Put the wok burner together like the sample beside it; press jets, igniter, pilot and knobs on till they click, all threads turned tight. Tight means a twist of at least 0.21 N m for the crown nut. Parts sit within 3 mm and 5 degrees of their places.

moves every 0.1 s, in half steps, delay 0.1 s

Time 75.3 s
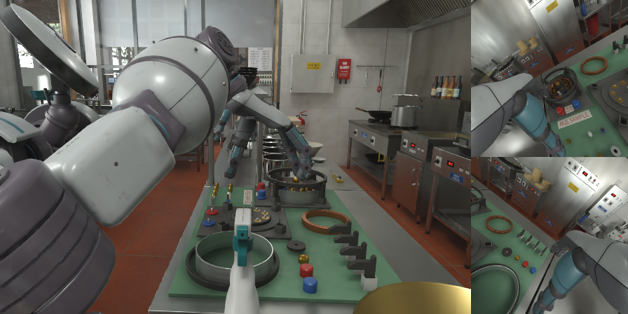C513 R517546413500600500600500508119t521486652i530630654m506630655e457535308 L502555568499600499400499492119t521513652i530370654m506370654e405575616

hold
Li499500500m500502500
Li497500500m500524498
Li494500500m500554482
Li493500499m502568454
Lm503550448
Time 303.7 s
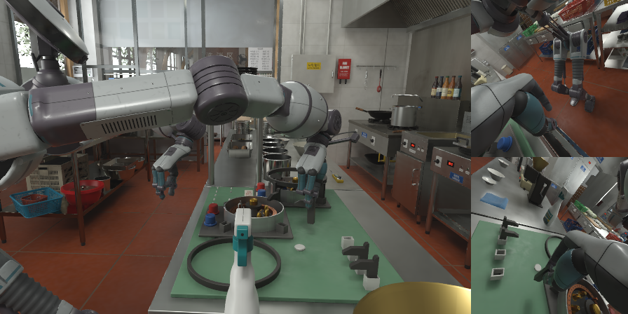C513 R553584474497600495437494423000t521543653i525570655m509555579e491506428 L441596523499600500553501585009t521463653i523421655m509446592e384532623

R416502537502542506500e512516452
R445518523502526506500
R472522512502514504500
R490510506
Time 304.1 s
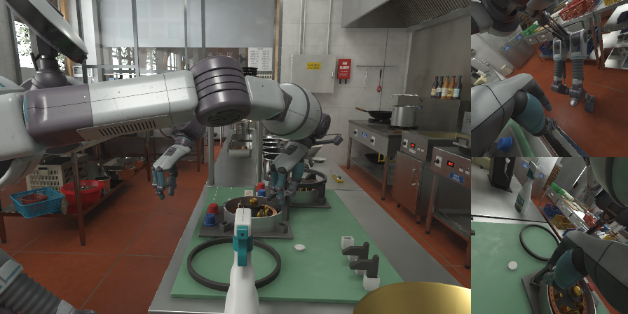C513 R537586480494600497419494442000t521543653i525570655m509555579e493507420 L441596522499600500553500585009t521463653i523421655m509446592e384532623

hold
hold
R498500501501500502500
R498502501
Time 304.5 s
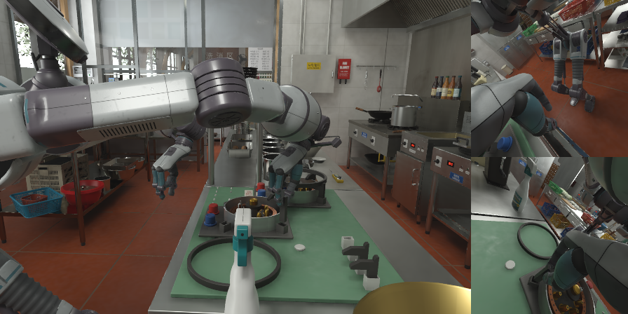C513 R537587481493600498418493443000t521543653i525570655m509555579e493508419 L441596522499600500553500585009t521463653i523421655m509446592e384532623

R497502499501500502500
R497504499
R497508499
R498510501
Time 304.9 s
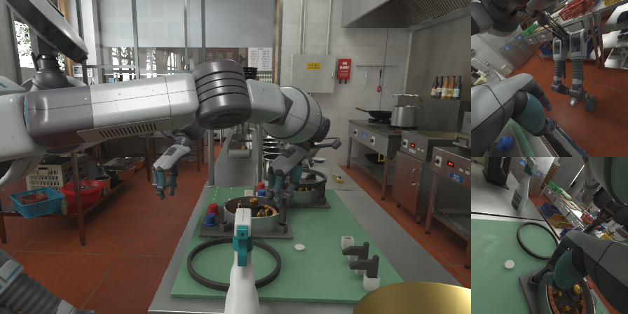C513 R536588481492600498418493443000t521543653i525570655m509555579e493508419 L441596522499600500553500585009t521463653i523421655m509446592e384532623

R500510500
R500510500
R500512500
R500512500
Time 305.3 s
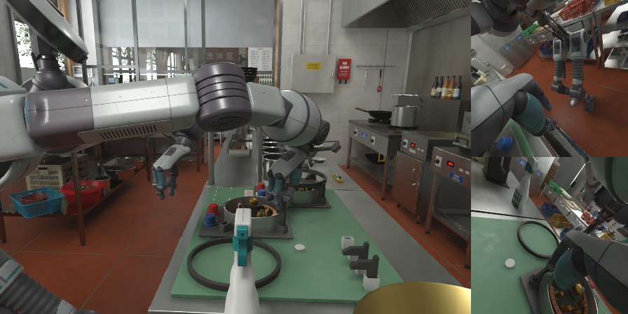C513 R536590481492600498418493443000t521543653i525570655m509555579e493510419 L441596522499600500553500585009t521463653i523421655m509446592e384532623

R500512500
R500510500
R500510500
R500510500
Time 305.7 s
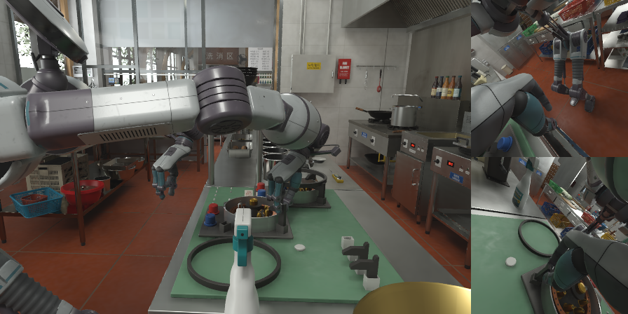C513 R536593481492600498418493443000t521543653i525570655m509555579e493512419 L441596522499600500553500585009t521463653i523421655m509446592e384532623

R500510500
R498510501
R498508501
hold
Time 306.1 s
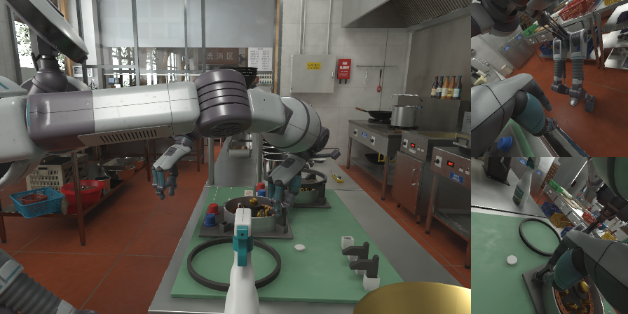C513 R536595481492600498418493443000t521544653i525570655m509555579e493513420 L441596522499600500553500585009t521463653i523421655m509446592e384532623

R500498500
hold
R500500500
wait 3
R500502500t502511496i502489496
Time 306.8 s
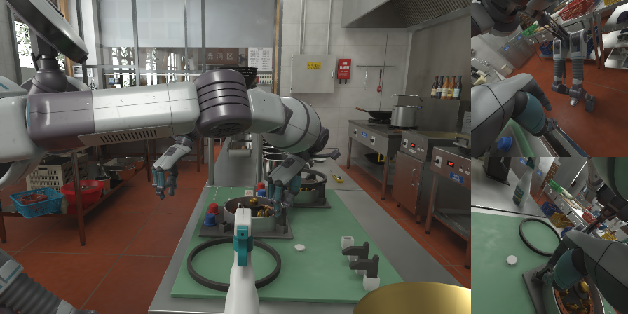C513 R536595481492600498418493443000t521544653i525570655m509555579e493513420 L441596522499600500553500585009t521463653i523421655m509446592e384532623

R500498500t500503499i500497499
R500482500t500499500i500501500
R501460497
R507446491500498500500t500499500i500501500
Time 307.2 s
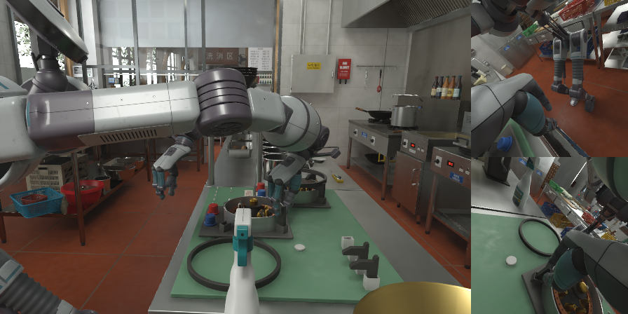C513 R536593481492600498418493443001t521542653i524572655m509555579e493513419 L442596522499600500553500585009t521463653i523421655m509446592e384532623

R518448480499492498500
R539466453499482498500t500495500i499506500m500501504
R561484429500472500500t500493500i499509500m500500506e498478484
R572498414500464500500i499508500m500497507e501484482
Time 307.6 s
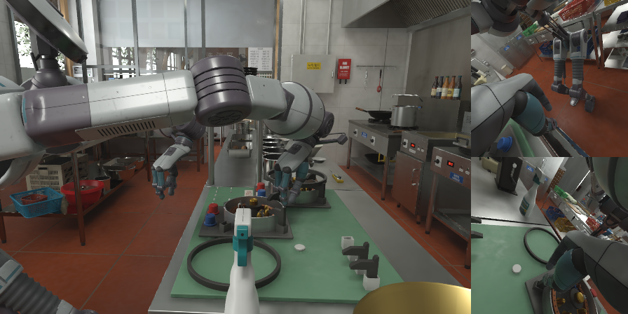C513 R542584474493600497424493435005t521540653i524574655m509556581e493507417 L441596523499600500553500585009t521463653i523421655m509446592e384532623

R574500411499458498500m500499508e501482476
R574500411498454496500m500501505
R575496410498452494500t500500501m500502505
R575504410498452496500m500500503
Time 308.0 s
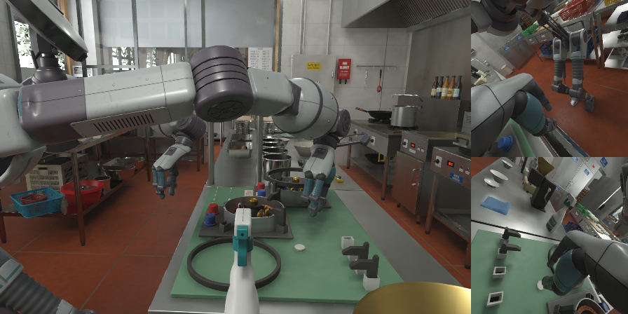C513 R558583455495600496447494415012t521535653i523581655m509555589e493503411 L441596522499600500553500585009t521463653i523421655m509446592e384531623

R575502410498454496500m500500502
R571506414498460496500m500499502
R563512422498468496500
R545524447498480496500
